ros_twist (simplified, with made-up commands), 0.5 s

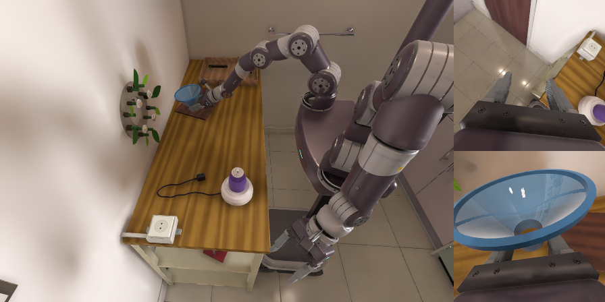R 635 -388 144, 84 -12 -53, -11 -99 5, 62. L 242 431 276, 50 30 -82, 50 -87 -1, 70. Base. Camera 368 608 897, 6 -66 -75, -100 -7 -1

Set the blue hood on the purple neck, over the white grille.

right_twist: {linear: {x: -0.066, y: 0.133, z: 0.138}, angular: {x: -0.15, y: 0.50, z: -0.09}}
right_gripper: {position: 0.053}
left_twist: {linear: {x: 0.000, y: 0.001, z: 0.000}, angular: {x: 0.00, y: 0.00, z: 0.00}}
left_gripper: {position: 0.070}
cmd_vel: {linear: {x: 0.000, y: 0.000}, angular: {z: 0.000}}
